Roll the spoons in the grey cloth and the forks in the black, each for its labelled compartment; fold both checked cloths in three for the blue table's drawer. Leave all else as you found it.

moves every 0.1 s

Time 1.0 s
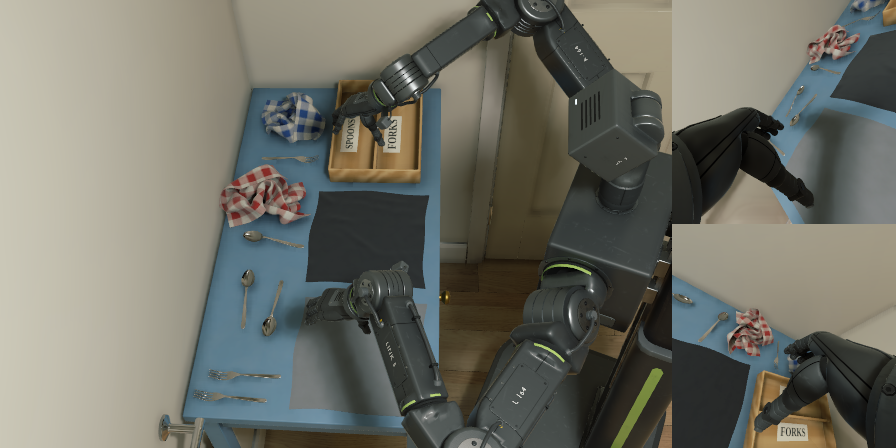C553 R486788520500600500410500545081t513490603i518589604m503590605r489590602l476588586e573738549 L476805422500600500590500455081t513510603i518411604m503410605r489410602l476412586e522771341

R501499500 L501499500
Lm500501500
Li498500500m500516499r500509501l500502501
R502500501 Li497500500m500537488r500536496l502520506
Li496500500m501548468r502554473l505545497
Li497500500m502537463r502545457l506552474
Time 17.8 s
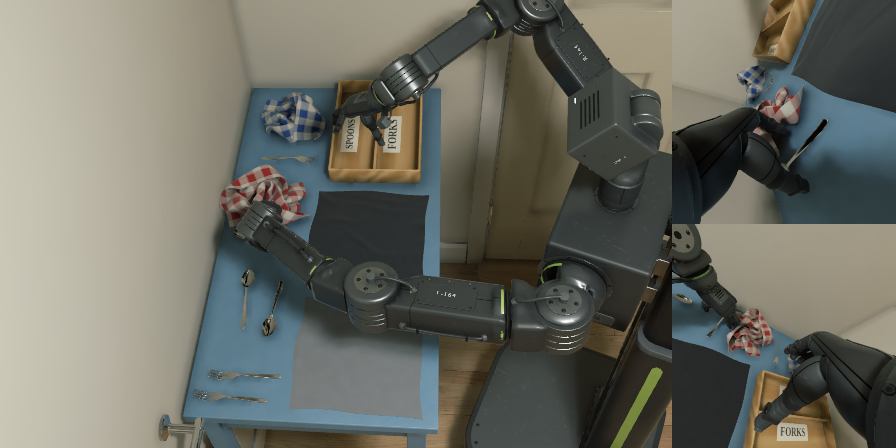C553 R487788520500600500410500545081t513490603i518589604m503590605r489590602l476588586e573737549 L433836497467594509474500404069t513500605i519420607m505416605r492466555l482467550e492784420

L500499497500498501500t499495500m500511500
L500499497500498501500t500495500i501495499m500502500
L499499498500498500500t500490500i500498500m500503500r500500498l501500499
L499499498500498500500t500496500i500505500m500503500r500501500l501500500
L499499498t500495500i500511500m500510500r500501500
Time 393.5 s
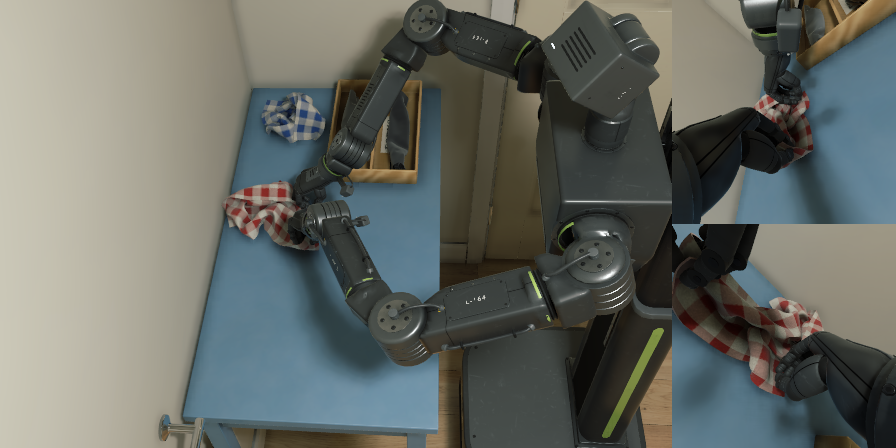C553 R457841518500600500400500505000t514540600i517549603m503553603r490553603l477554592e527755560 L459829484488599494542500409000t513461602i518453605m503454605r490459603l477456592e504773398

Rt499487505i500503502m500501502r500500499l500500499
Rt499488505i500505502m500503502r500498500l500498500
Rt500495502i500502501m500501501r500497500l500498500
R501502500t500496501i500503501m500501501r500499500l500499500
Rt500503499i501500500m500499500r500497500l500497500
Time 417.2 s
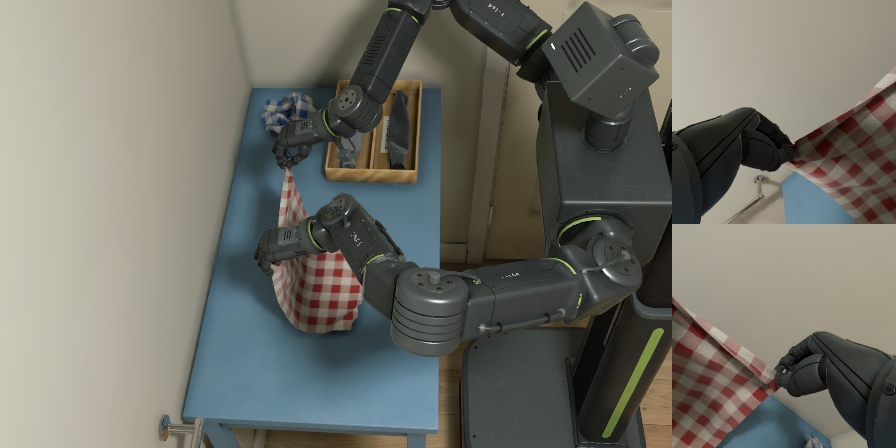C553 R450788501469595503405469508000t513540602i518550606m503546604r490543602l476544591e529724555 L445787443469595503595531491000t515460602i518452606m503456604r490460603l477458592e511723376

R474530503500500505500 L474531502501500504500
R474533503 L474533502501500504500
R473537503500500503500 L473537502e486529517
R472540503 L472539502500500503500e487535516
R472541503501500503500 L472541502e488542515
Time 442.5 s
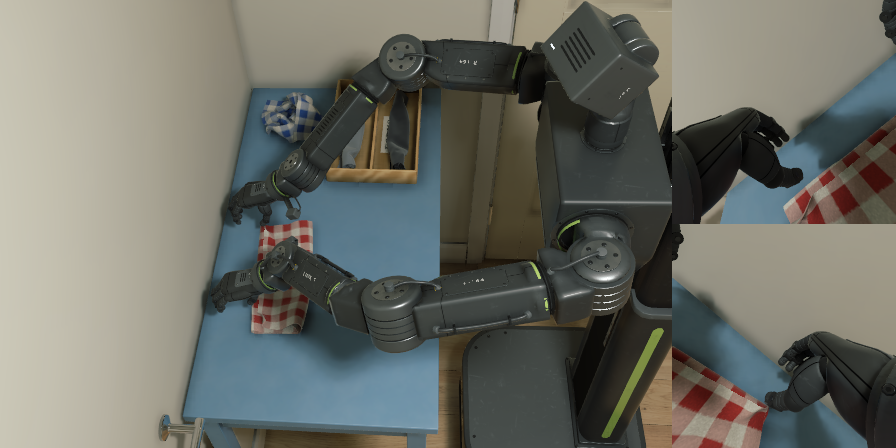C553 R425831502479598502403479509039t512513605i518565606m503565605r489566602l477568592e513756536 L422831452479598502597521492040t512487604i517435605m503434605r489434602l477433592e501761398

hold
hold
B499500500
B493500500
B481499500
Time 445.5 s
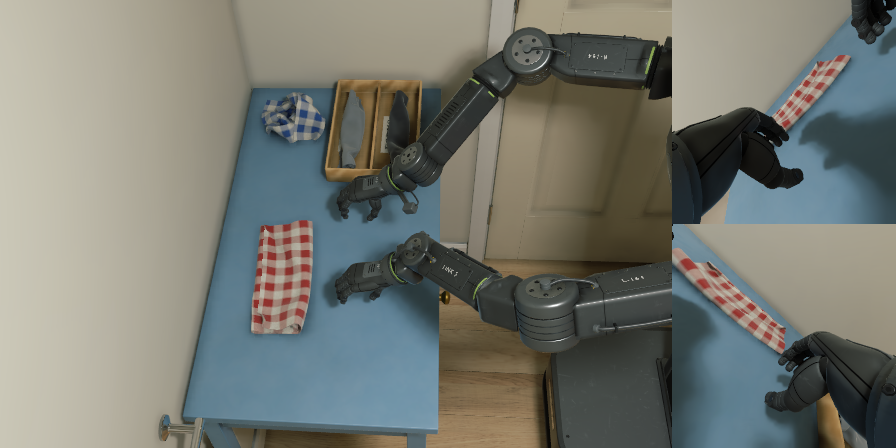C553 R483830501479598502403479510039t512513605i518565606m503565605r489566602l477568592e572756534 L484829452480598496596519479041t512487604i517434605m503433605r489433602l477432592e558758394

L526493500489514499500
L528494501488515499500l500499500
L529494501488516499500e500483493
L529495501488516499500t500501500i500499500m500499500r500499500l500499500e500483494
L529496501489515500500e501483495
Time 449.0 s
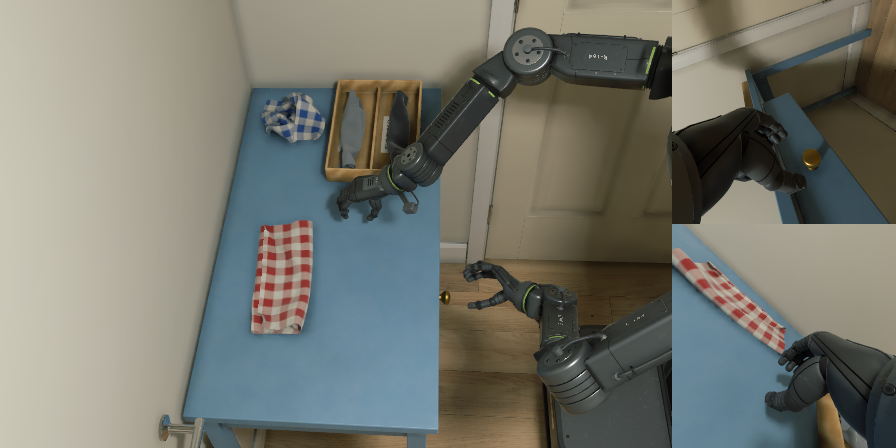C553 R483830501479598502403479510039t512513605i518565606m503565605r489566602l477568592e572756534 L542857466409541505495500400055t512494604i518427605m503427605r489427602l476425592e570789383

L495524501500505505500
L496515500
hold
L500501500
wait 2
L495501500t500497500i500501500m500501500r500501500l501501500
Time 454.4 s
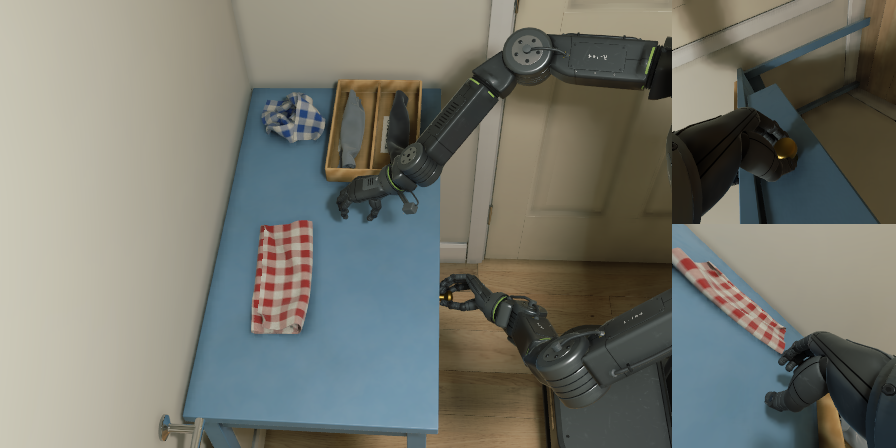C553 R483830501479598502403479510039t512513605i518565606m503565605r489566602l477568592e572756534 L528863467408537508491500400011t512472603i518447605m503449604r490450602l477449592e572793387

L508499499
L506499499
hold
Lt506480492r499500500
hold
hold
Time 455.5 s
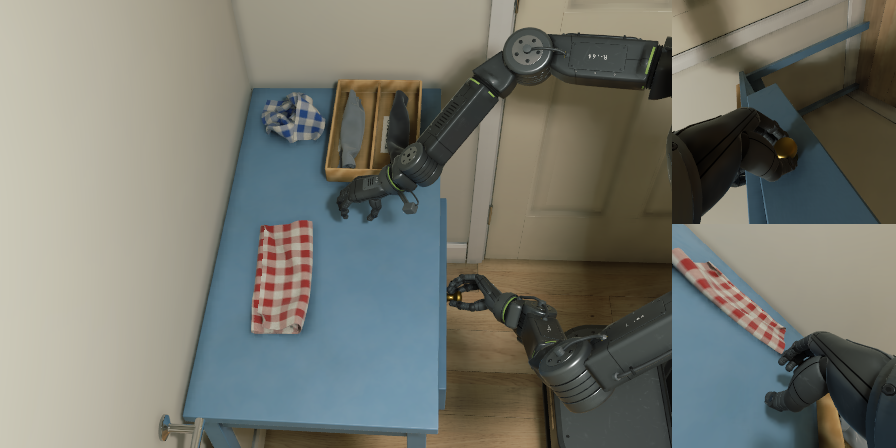C553 R483830501479598502403479510039t512513605i518565606m503565605r489566602l477568592e572756534 L534863467408537508491500400011t513472603i519447605m503449604r489451602l477449592e572794385

L529500497
L532500497
L534500497
L537500496
L538500496
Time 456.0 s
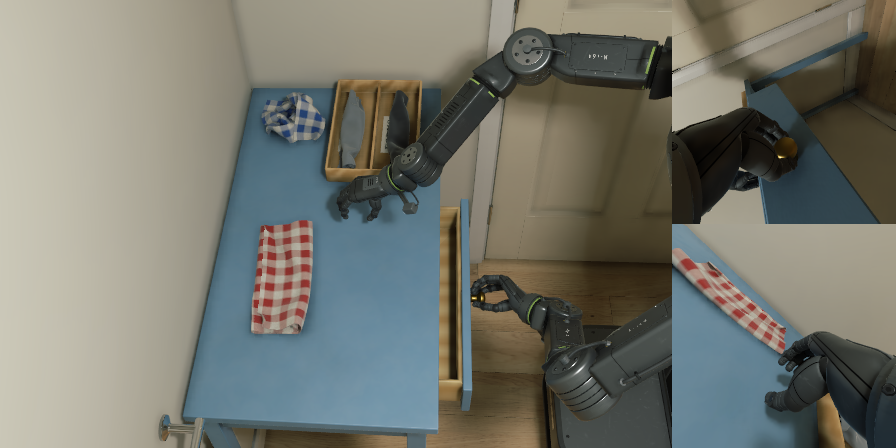C553 R483830501479598502403479510039t512513605i518565606m503565605r489566602l477568592e572756534 L547863465408537508491500400011t513472603i519447605m503449604r489451602l477449592e575796383

L538500496e515514490
L537500497e516515490
L535500497e514513492
L533500497t506481493i498514495e511511496
L529500497
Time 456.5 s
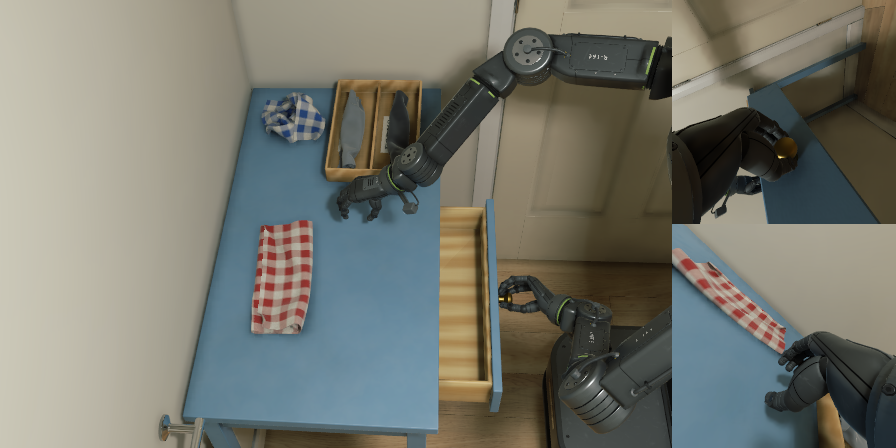C553 R483830501479598502403479510039t512513605i518565606m503565605r489566602l477568592e572756534 L561863464408537508491500400011t513472603i518447605m503449604r489451602l477449592e580801380

L526500498
L519499498
L514499499e508506496
L509499499
hold
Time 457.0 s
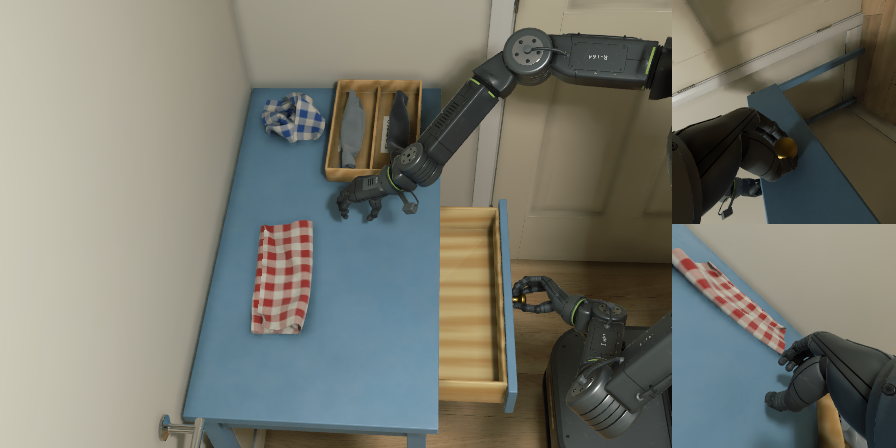C553 R483830501479598502403479510039t512513605i518565606m503565605r489566602l477568592e572756534 L567863464408537508491500400011t513472603i517448605m503449604r489451602l477449592e584803378

hold
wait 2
L504500500
L506500499
L511499499
L515499499e510507495
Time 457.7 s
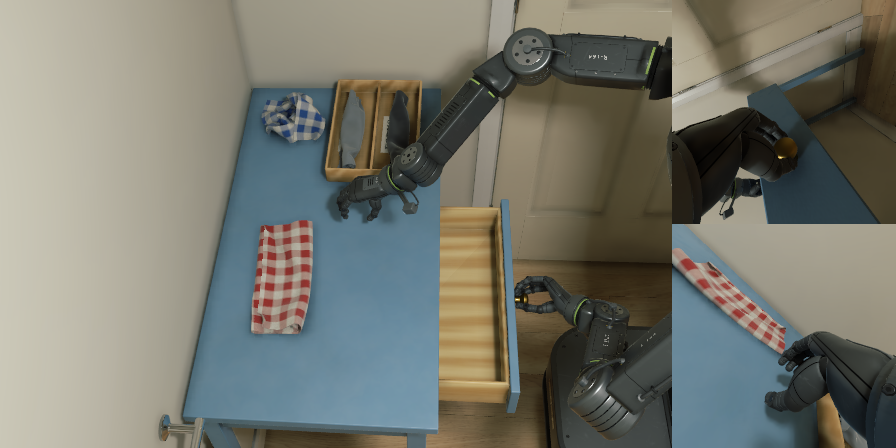C553 R483830501479598502403479510039t512513605i518565606m503565605r489566602l477568592e572756534 L568863463408537508491500400011t513472603i517448605m503449604r489451602l477449592e585804378

L518499498e515510493
L520499498e516510493
L520499498
L518499498
L515500499m501503498r500499501
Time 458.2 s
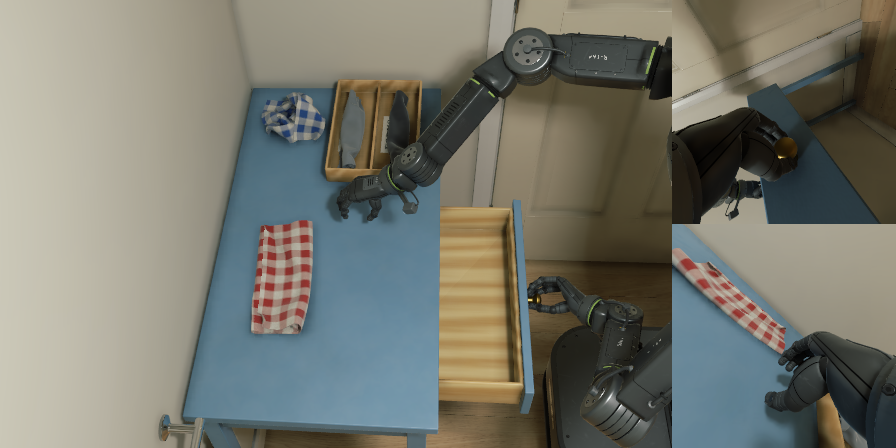C553 R483830501479598502403479510039t512513605i518565606m503565605r489566602l477568592e572756534 L575863463408537508491500400011t513472604i517448605m503449604r489451602l477449592e590807376

L512500499
hold
hold
hold
hold
L504500500
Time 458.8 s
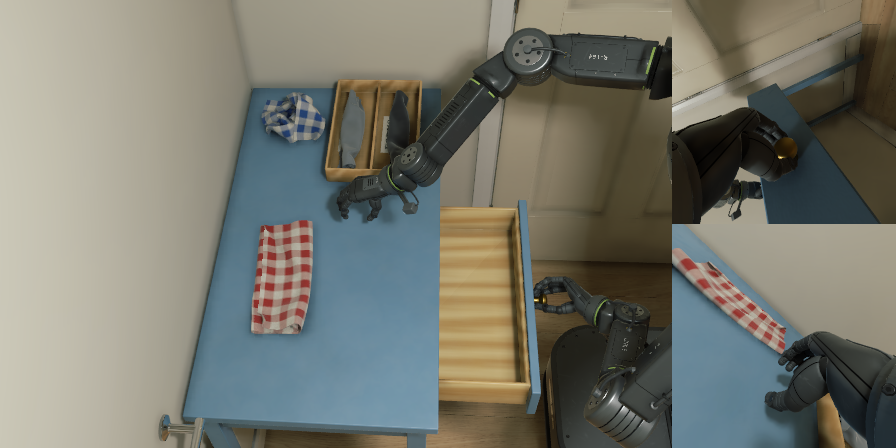C553 R483830501479598502403479510039t512513605i518565606m503565605r489566602l477568592e572756534 L577863463408537508491500400011t513472604i517448605m504449603r489452602l477449592e591808376

L507500499e507503497
L511500499e511506495
L514499499e514507494
L517499499
L518499498
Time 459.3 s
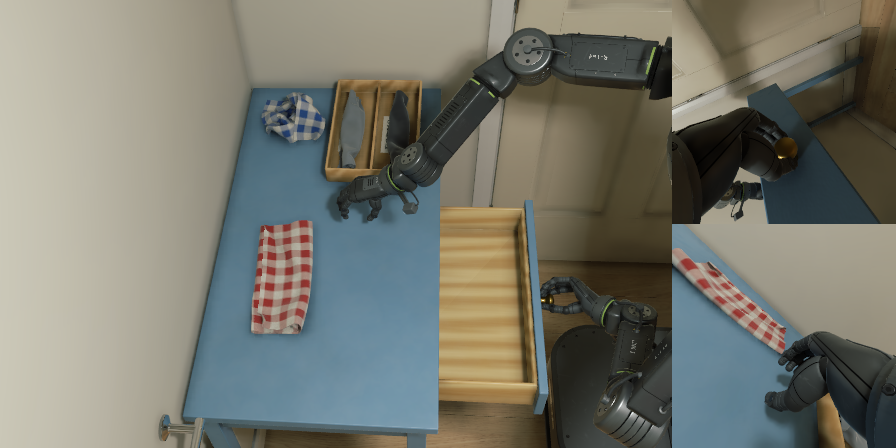C553 R483830501479598502403479510039t512513605i518565606m503565605r489566602l477568592e572756534 L582863462408537508491500400011t513472604i517448605m504449603r489452602l477449592e595810374

L519500498
L518500499e513506497
L515500499e514506496
L512500499e513505495
Le509504496
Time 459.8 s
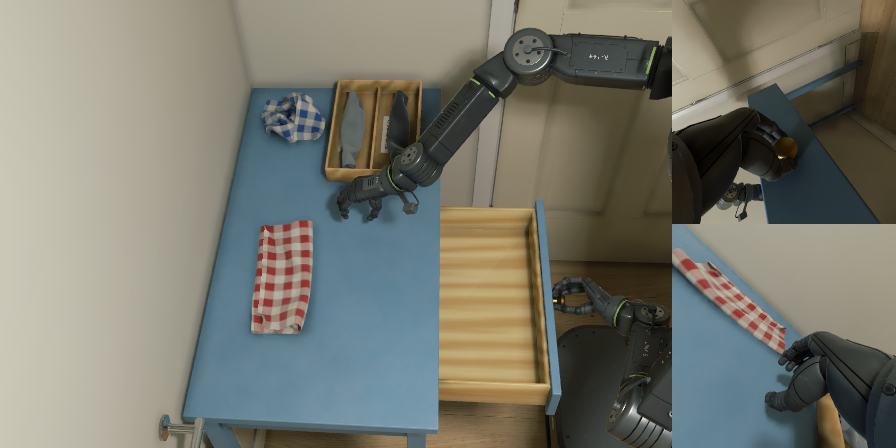C553 R484830501479598502403479510039t512513605i518565606m503565605r489566602l477568592e572756534 L587863462408537508491500400011t513472604i517448605m504449603r489452602l477449592e600812373

hold
hold
hold
L504500500
L506500500
L511500499
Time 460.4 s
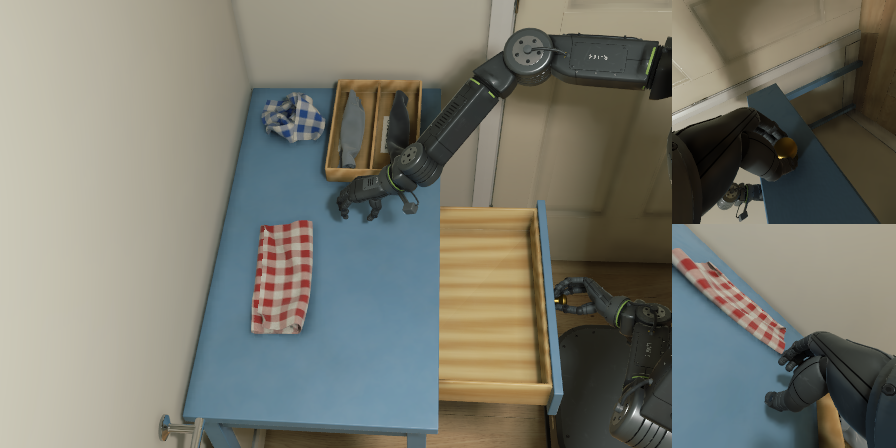C553 R483830501479598502403479510039t512513605i518565606m503565605r489566602l477568592e572756534 L588863462408537508491500400011t513472604i517448605m504449603r489452602l477449592e601813372

L514499499
L517499499
L518499499e513505498
L518500499e516505497
L518500499e517505496
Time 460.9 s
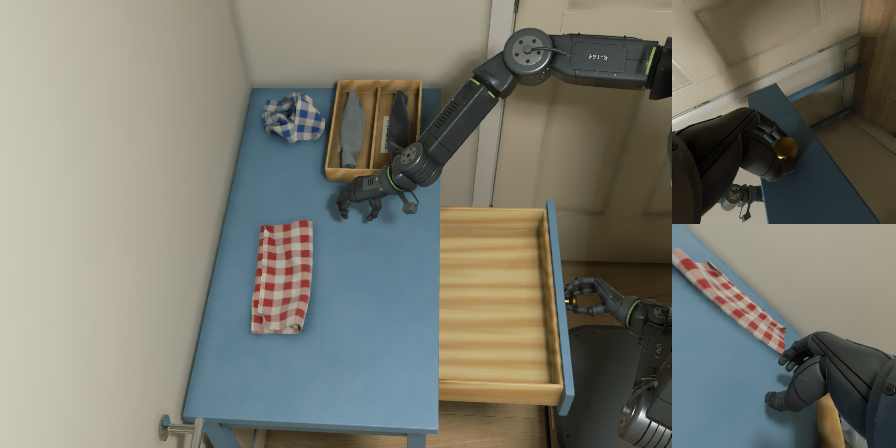C553 R483830501479598502403479510039t512513605i518565606m503565605r489566602l477568592e572756534 L594863461408537508491500400011t513472604i517448605m504449603r489452602l477449592e605815372

L515500499t507481493r500499500
L512500499
hold
hold
L503500500
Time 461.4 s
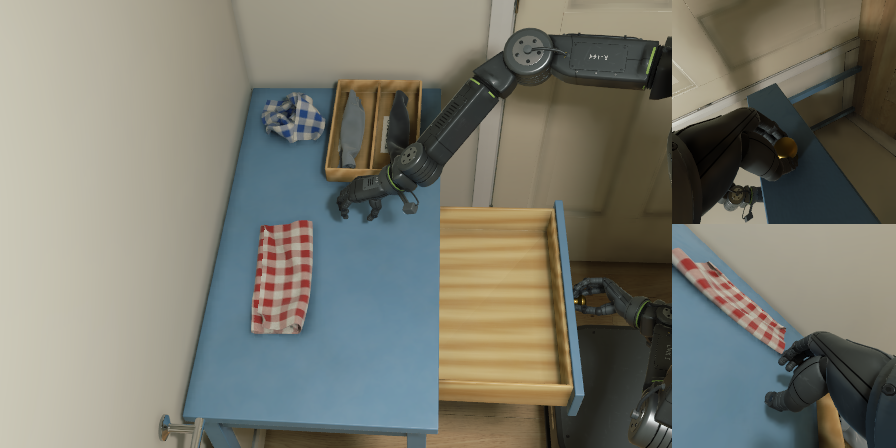C553 R483830501479598502403479510039t512513605i518565606m503565605r489566602l477568592e572756534 L597863461408537508491500400011t513472604i517448605m504449603r490452601l477449592e608816371

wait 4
Lt503490497i500507498m500501500
Lt500499500i500501500m500501500r500500501
Lt500501500i500499500m500499500r500499500l500499500
L501500500t500501500i500499500m500498500r500498500l500498500
Lt501501500i500499500m500497500r500497500l500497500
hold
Lm500499500
Lm500502500
Lt501505499i499495499m500498500r500494500l500494500
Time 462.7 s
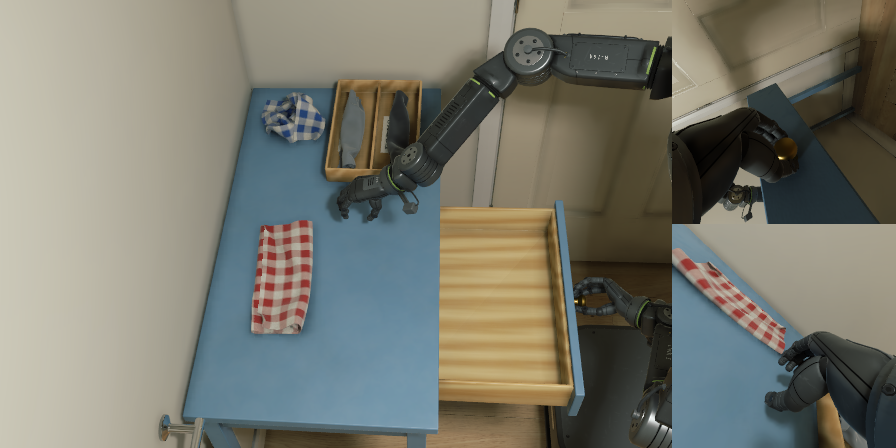C553 R484830501479598502403479510039t512513605i518565606m503565605r489566602l477568592e572756534 L598863461408538508491500400017t513475604i518445606m504446603r490449602l477446592e609816371

Lt500507500i499494499m500496501r500491500l500492500
Lm500494501l500492500
Li501498501
Lt500505501i501496501m500494501r500494500l500494500
hold
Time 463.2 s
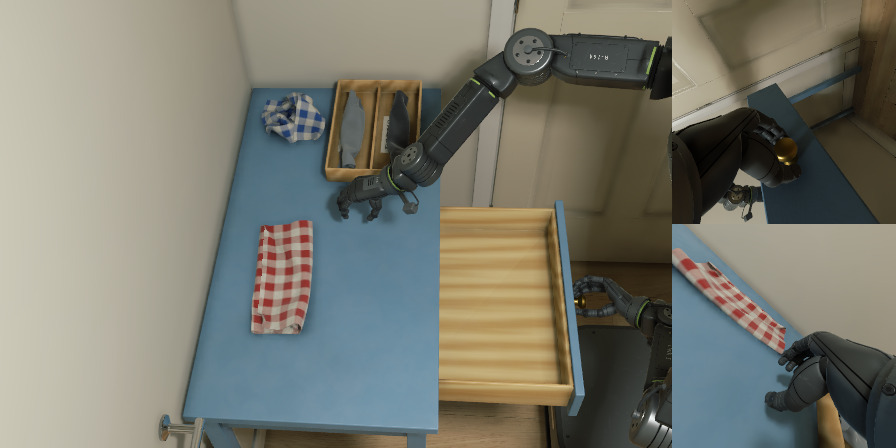C553 R484830501479598502403479510039t512513605i518565606m503565605r489566602l477568592e572756534 L598863461408538508491500400031t513482604i517438606m504440605r490440602l476437592e609816371

hold
Lt500501500r500498500
Lr500498501
hold
Lt500504500i500497500m500496500r500495501l500497500
Lr500494500
Lr500494500
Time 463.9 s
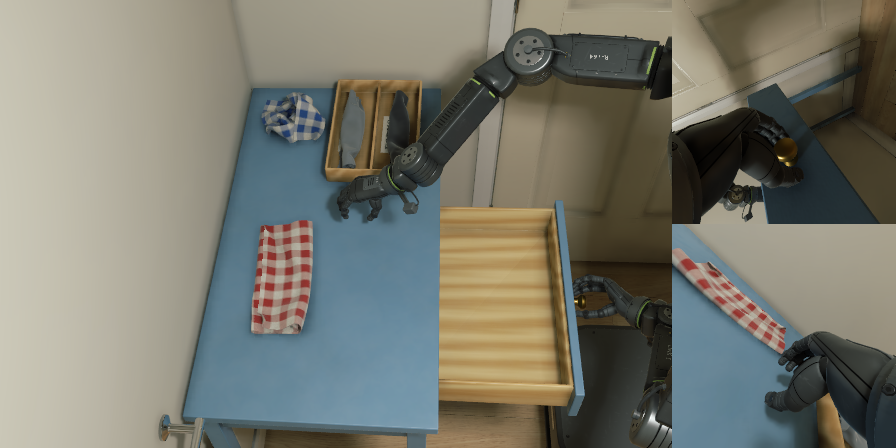C553 R484830501479598502403479510039t512513605i518565606m503565605r489566602l477568592e572756534 L598863461408538508491500400041t513487605i518434606m504434605r490433602l476431592e609816371

Lr499495500
L501497500t500502500i500498500m500498500r499496500l500498500
L503493499
L505486499t500503500i500497500m500497500r500496500l501497500
L507480498r500499500
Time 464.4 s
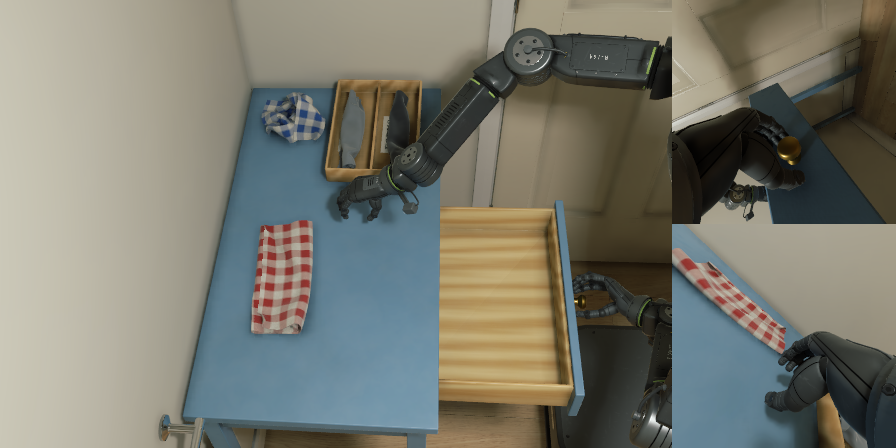C553 R483830501479598502403479510039t512513605i518565606m503565605r489566602l477568592e572756534 L598861461408538508491500400046t513490605i518431606m504431605r489427602l476429592e609816370

L506475497r500501500e505496489
L502472496r500502500
L498469494i500499500
L496467492
L494467491t500501500m500499500l500499500
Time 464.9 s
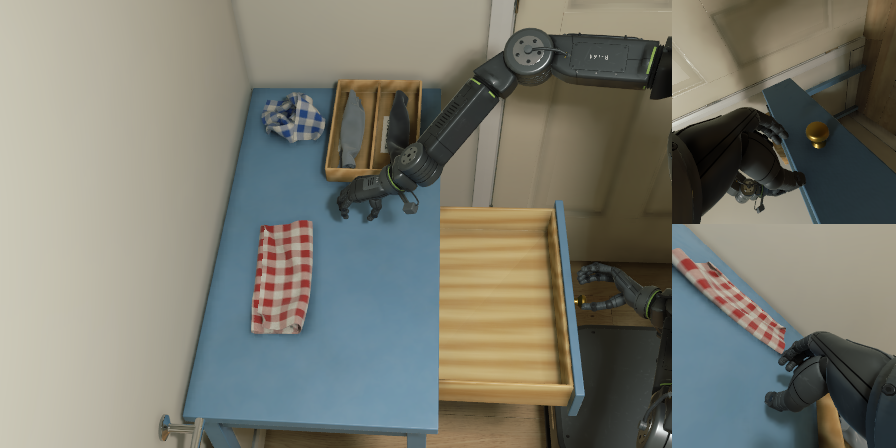C553 R484830501479598502403479510039t512513605i518565606m503565605r489566602l477568592e572756534 L599850459408538508491500400050t513492605i518429606m504430605r489428602l477427592e610813365

L492470491
Rt500499500 L489475491
L485480493l500499499
Ri500501500m500501500r500501500 L480485494500499500500i500499500e486488492
L473487495500498499500l500500499e483488494
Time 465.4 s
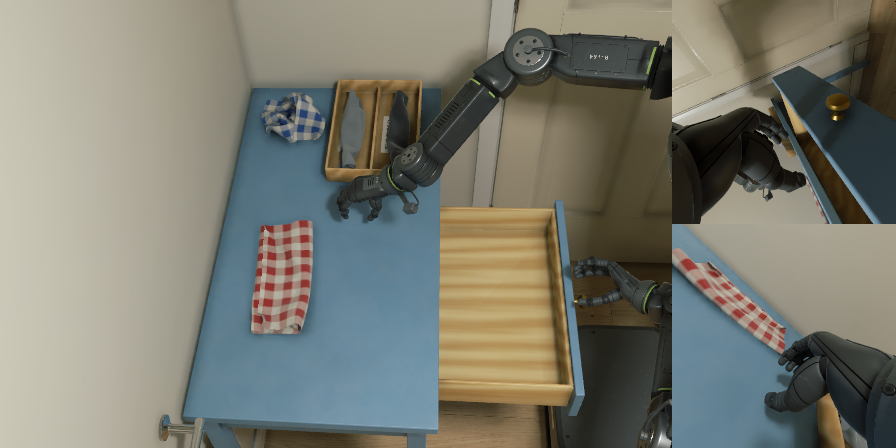C553 R484830501479598502403479510040t512513605i518565606m503566605r489566602l477568592e572756534 L593839455408538508492500400051t513492605i518429606m504429605r489428602l477426592e607808360

Rl500501500 L467489496500496497500e481487495
L461490497500495497500e481486496
Rt500499500i500501500 L458491497500495496500r500499500l500500501e480485497
L455492497500494496500e479485498
Rm500501500r500501500l500501500 L454492498500494495500
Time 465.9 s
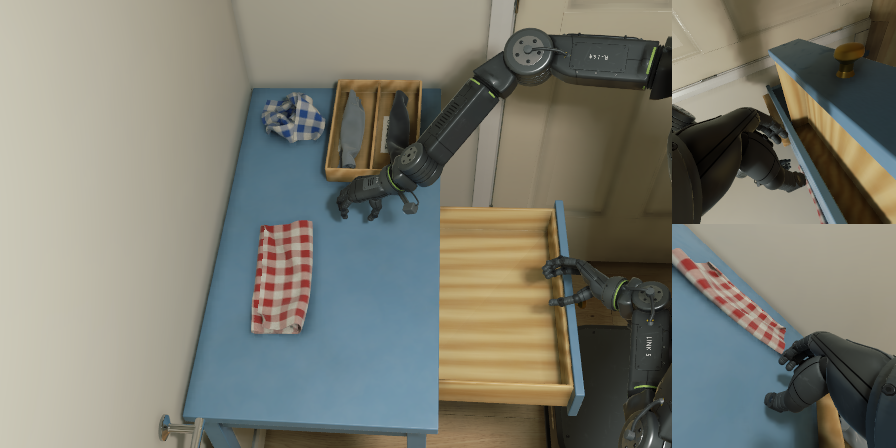C553 R484830501479598502403479510042t512512605i518567606m503566605r489567602l477568592e572756534 L577836453410543502498500400051t513492605i518428606m504429605r489428602l477426592e599802358

L454492498500493495500
Rt500499500i500501500 L456492498500493495500t500501500m500499500l500499500
L458492497500493495500
Rm500501500r500501500l500501500 L462492497501493495500
L465492497501493494500l500499500e483487503
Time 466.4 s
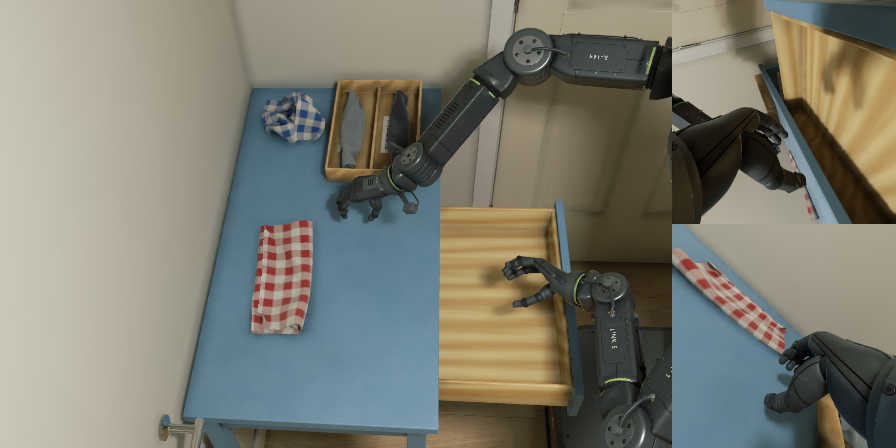C553 R483830501479598502403479510044t512511605i518568606m503567605r489568602l477570592e572756534 L558833452413549493508500400052t513493605i518428606m504428605r489428602l477425592e591797359

Rt500499500 L468492497501492493500e483487504
L470491496501491492500
Ri500501500 L471491496501490492500
L471491496502489491500
Rr500501500 L471492495502488490500
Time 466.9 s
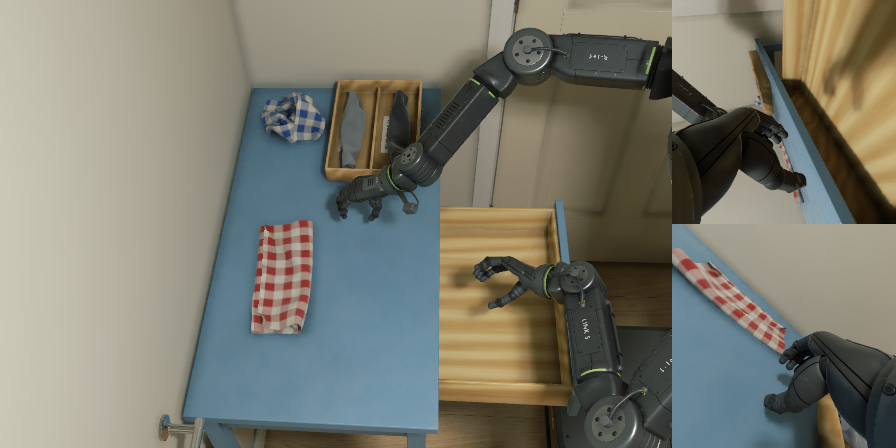C553 R483830501479598502403479510045t512511605i518568606m503568605r489568602l477570592e572756534 L545830450421559483521500402052t513493605i518428606m504428605r489428602l477424592e585793361

L471492495503487489500
Rt500499500m500501500l500501500 L472492495503487489500
L473491496504487489500
L473492495504486489500
L474492496504486490500e486491510
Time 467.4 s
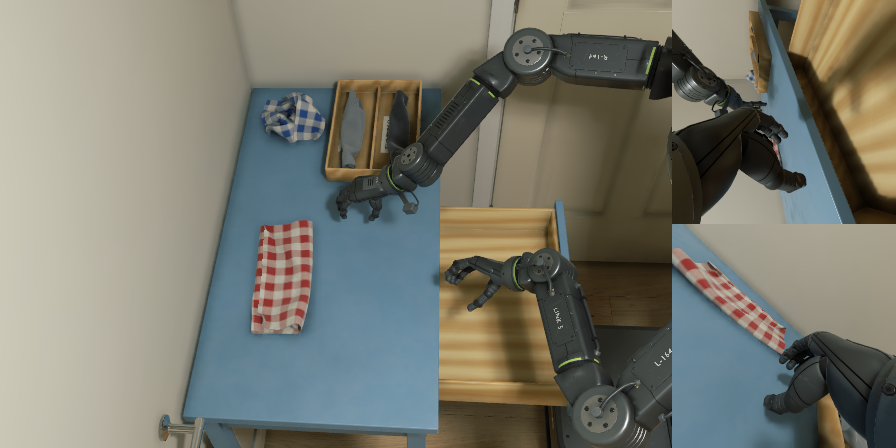C553 R483830501479598502403479510046t512510605i518568606m503569605r489569602l477571592e572756534 L533828448436572473539500408052t513493605i518428606m504428605r489428602l477424592e580789364

Ri500501500 L474493496504486490500
L474493496505486490500
Rm500501500r500501500 L475494496505485491500
L476495496506486492500
Rt501499500l500501500 L476496496506486493500
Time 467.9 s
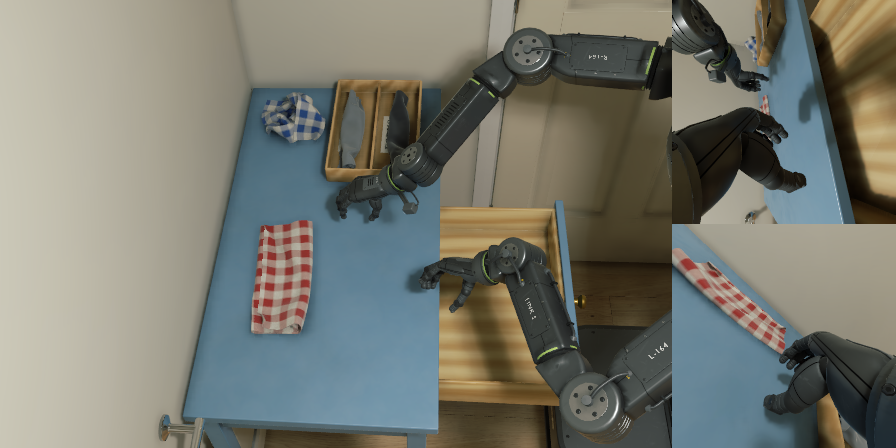C553 R483830501479598502403479510047t512510605i518569606m503569605r489570602l477571592e572756534 L523826446454582466557499418052t513493605i518428606m504428605r489428602l477424592e575787368

L476496496506486494500
Ri500501500 L476497496506486495500
R502499499t500499500 L476498497507486496500
R502499498500500499500r500501500 L475499497508486497500
R502498497500500498500 L475500497509485497500
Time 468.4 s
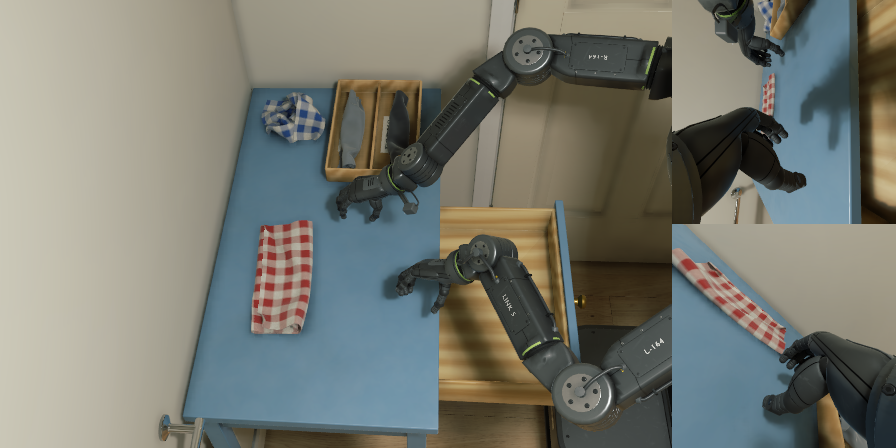C553 R484830501480598502403480510049t513509605i518570606m503570605r489570602l477572592e572756534 L512825444468589467573501431052t513493605i518428606m504428605r489428602l477424592e573787373

R502497496500500497500m500501500 L474500497510484497500
R503497495500500497500 L474500496511483496500
R503497495499499497500t500499500i500501500 L473500496512483496500
R503496494499499496500 L473501496513482496500e494499514
R503496494499500495500r500501500l500501500 L474501497513482496500
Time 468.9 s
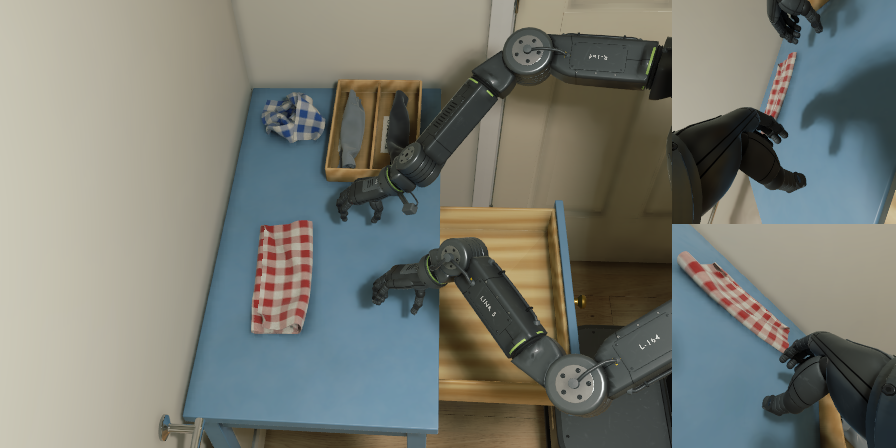C553 R484830499484599501402484509050t513508605i518571606m503570605r489571602l477572592e571755533 L501826443481595475587505452052t513493605i518428606m504428605r489428602l477424592e571788379

R503496493500500495500 L475501497513483496500
R504497493500500495500m501501500 L476501497512484496500
R504497493500499495500 L477501496512484496500
R503496493500499495500t500499500 L479501497511485497500
R503496494499500496500 L481501497510486497500
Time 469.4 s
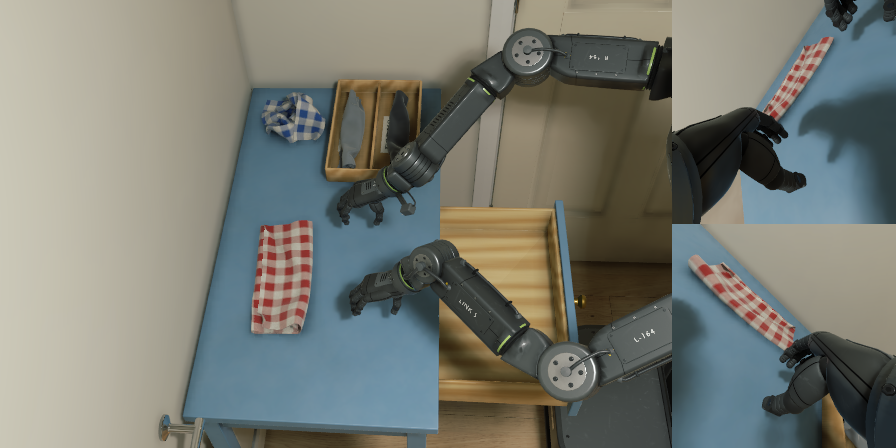C553 R485829496492600501401492509051t513508605i518571606m504571605r489572602l477573592e570753530 L491827442492599489597505475052t513493605i518428606m504428605r489428602l477424592e569787385

R503496494499500496500i500501500 L484500498509488498500
R503497495 L487500498507490498500
R503498496500499498500m500501500r500501500l500501500 L490500499506492498500
R502498497500500498500 L493500499504495499500
L496500500503497500500
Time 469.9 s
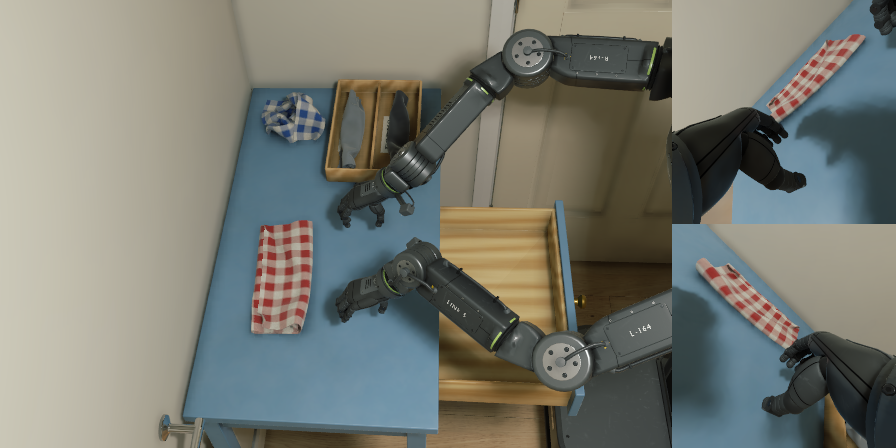C553 R486828494496600500400496508052t513507605i518572606m504572605r489572602l477574592e570753529 L485828442497600499599503490052t513493605i518428606m504428605r489428602l477424592e567787389

L499499499501498500500
Rl500501499
hold
hold
hold
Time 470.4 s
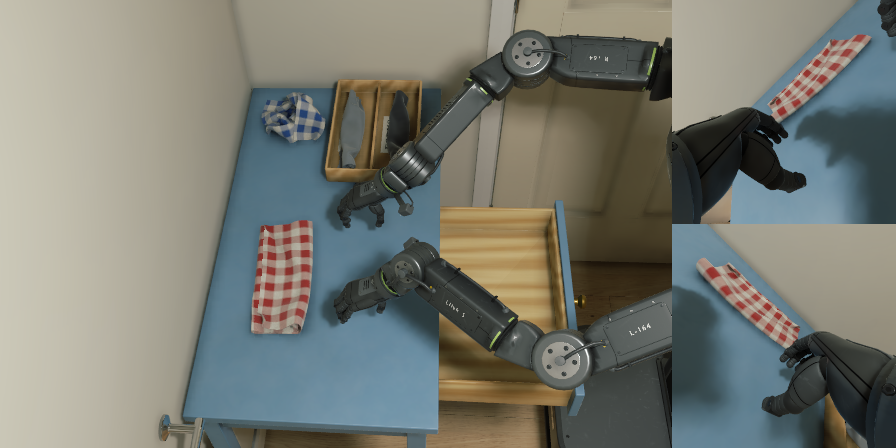C553 R486828494497600500400497509052t513507605i518572606m504572605r489572602l477573592e570753529 L485827441497600500600503492052t513493605i518428606m504428605r489428602l477424592e567787390

B506500500
B515500500
Rl499502499 B526500501
B535500501
B543500501
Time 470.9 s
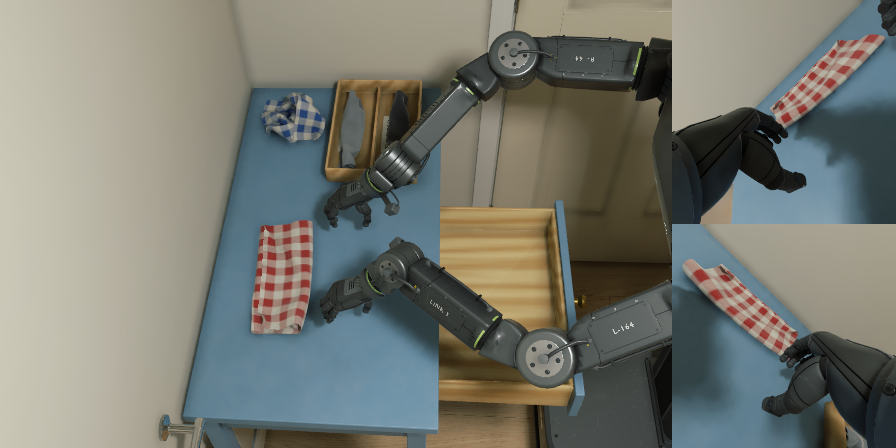C553 R477827494497600500400497509052t513507605i518572606m504572605r489572602l477572593e560753529 L476827442497600500600503492052t513493605i518428606m504428605r489428602l477424592e558787391

B548500501
Rl500504499 B550500502
L502499500 B549500502
Rl500503499 B546500501
Rl499502499 B540500501
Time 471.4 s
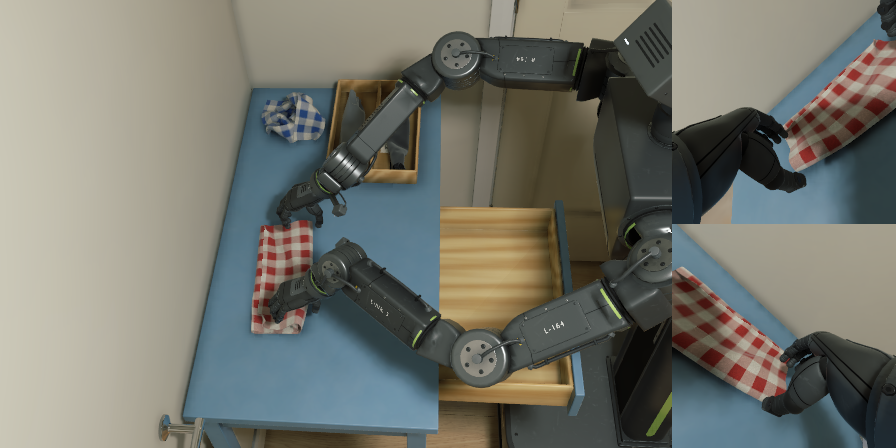C553 R452828496497600500400497508052t513507605i518572606m504572605r489572602l477575592e535753531 L451828443497600500600503492052t513493605i518428606m504428605r489428602l477424592e534787392

Rl499500500 B532500501
Rl500499500 B522500500
B511500500
hold
hold
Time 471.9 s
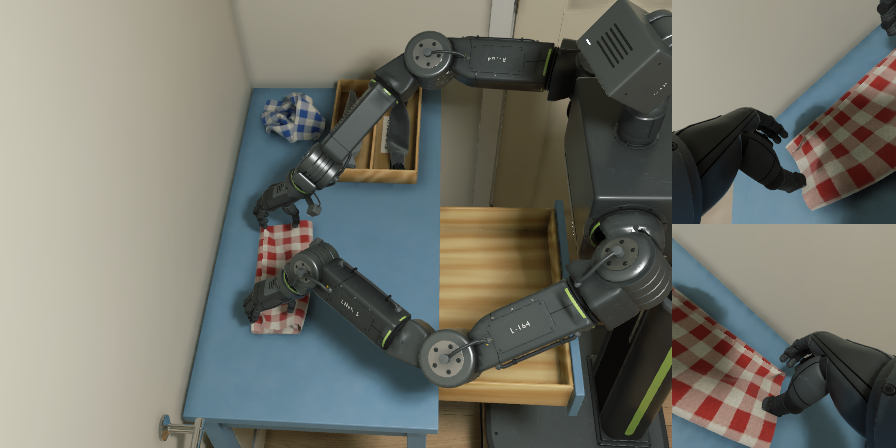C553 R442828496497600500400497508052t513507605i518572606m504572605r489572602l477574592e525752532 L441828444497600500600503492052t513493605i518428606m504428605r489428602l477424592e524787392

hold
hold
hold
hold
hold
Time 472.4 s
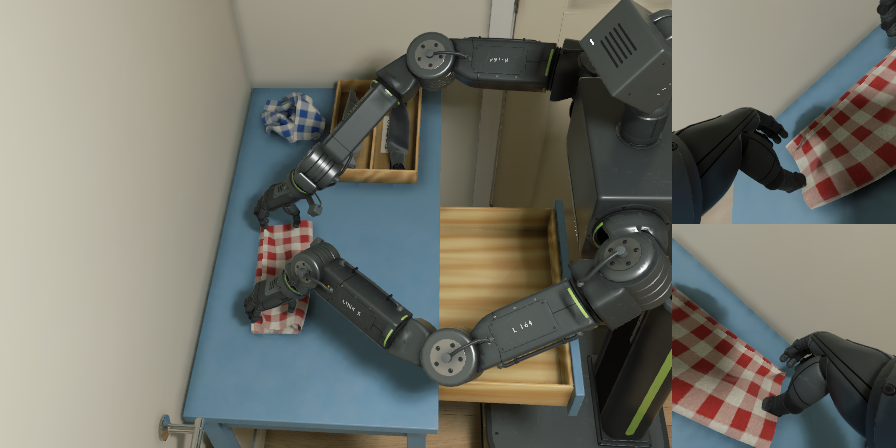C553 R442828496497600500400497508052t513507605i518572606m504572605r489572602l477574592e525753532 L441828444497600500600503492052t513493605i518428606m504428605r489428602l477424592e524787393

hold
hold
hold
R501506499500499500500 L501506504500499500500
R502513498500497500500 L502513507
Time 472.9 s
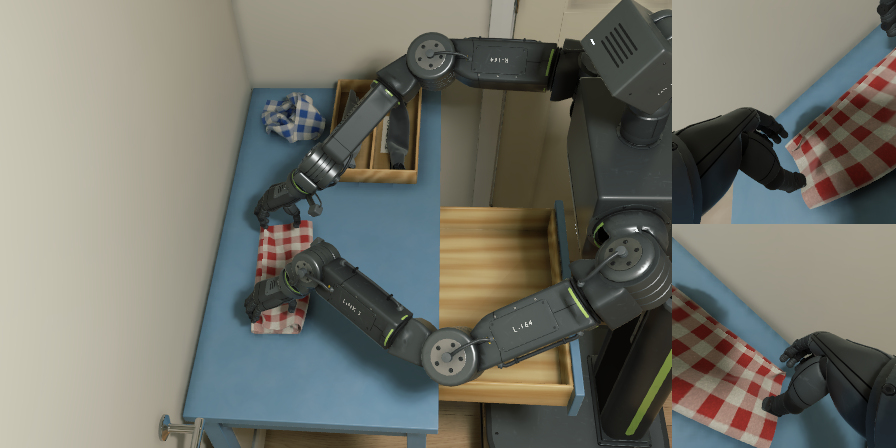C553 R442829496497600500400497508052t513507605i518572606m504572605r489572602l477574592e525753532 L441829444497600500600503493052t513493605i518428606m504428605r489428602l477424592e524787393

R502520497500496500500 L502520511500498500500
R502524497500496500500 L502523511
R502522498 L501522508
R502520499 L502519505
R502515499 L502516502
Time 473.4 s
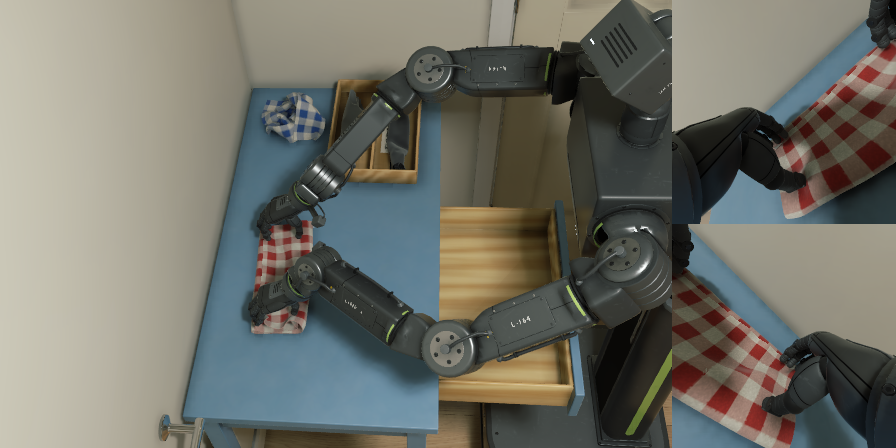C553 R442838495497600500400497503052t513507605i518572606m504572605r489572602l477574592e525759529 L441838448497600500600503494052t513493605i518428606m504428605r489428602l477424592e525790398

R502513500 L502513501
R502510500e501513496 L501510500
R502508500e502514498 L501507500
hold
Rt500499500
